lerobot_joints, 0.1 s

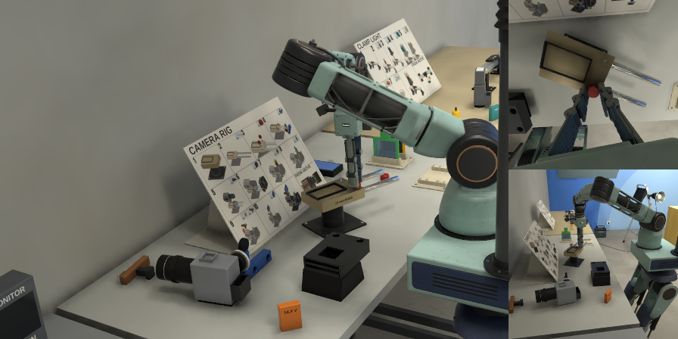R joints -23 61 -81 111 65 73 86, 409 -238 129, -1 0 -100, 20 -98 0, 23. Torso joints 416. Base. Camera -401 1293 870, 55 -75 -38, -83 -55 -10
{"j1.pos": -23.0, "j2.pos": 61.2, "j3.pos": -81.4, "j4.pos": 111.5, "j5.pos": 64.6, "j6.pos": 72.8, "j7.pos": 86.3, "grip.pos": 17, "t1.pos": 415.6, "forward.pos": 0.0, "left.pos": 0.0, "turn_left.pos": 0.0}

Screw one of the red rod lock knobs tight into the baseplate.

{"j1.pos": -23.5, "j2.pos": 65.3, "j3.pos": -84.4, "j4.pos": 111.5, "j5.pos": 67.9, "j6.pos": 76.3, "j7.pos": 114.6, "grip.pos": 1, "t1.pos": 415.5, "forward.pos": -0.2, "left.pos": 0.0, "turn_left.pos": 0.0}
